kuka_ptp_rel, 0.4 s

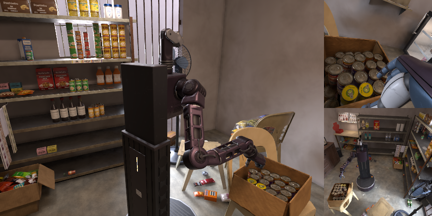R joints -37 22 38 120 33 -56 37, 281 -414 759, 25 23 -94, 68 -73 0, 38, tips 13 5 105, 13 74 106, 5 37 62, -9 33 55, -18 33 50. Torso joints 641. Base. Camera -660 -687 1348, 67 68 -30, 71 -70 -1

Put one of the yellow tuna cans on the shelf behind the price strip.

PTP_REL {A1 15.31, A2 4.60, A3 -8.40, A4 -11.47, A5 -13.89, A6 -7.81, A7 4.27}
GRIP(38.1)
SET_thumb({thumb_x 0.0, thumb_y 0.4, thumb_z -0.6})
SET_index({index_x 0.0, index_y -0.8, index_z -0.6})
SET_middle({middle_x 0.0, middle_y 0.5, middle_z 0.6})
SET_ring({ring_x 0.0, ring_y -0.1, ring_z 1.7})
SET_little({little_x -0.5, little_y 0.0, little_z 1.0})
